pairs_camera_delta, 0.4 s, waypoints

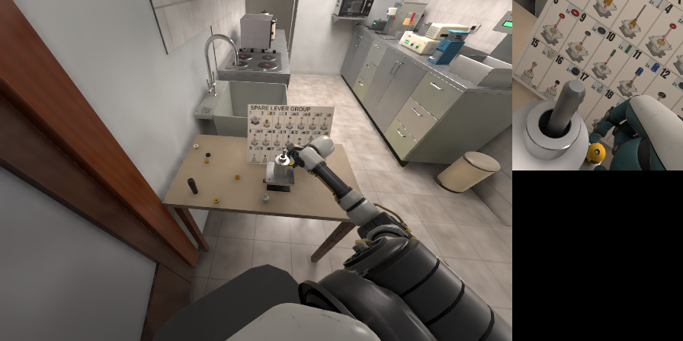R 162 -34 808, -20 65 74, -11 -76 64, 8, tips 1 31 121, 20 64 125, 6 45 64, -10 43 56, -22 41 51. Base. Head -29 46. Camera 672, 2 -67 -75

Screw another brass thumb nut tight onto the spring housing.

position x=+6 y=-6 z=-5 rotation rx=+0.0 ry=+0.7 rz=+0.0 grip=+14 thumb thumb_x=+12 thumb_y=-10 thumb_z=+3 index index_x=-6 index_y=+8 index_z=+0 middle middle_x=+0 middle_y=-1 middle_z=+10 ring ring_x=+0 ring_y=-2 ring_z=+6 little little_x=+1 little_y=-2 little_z=+6 | base forward=+0 left=+0 turn_left=-0.1
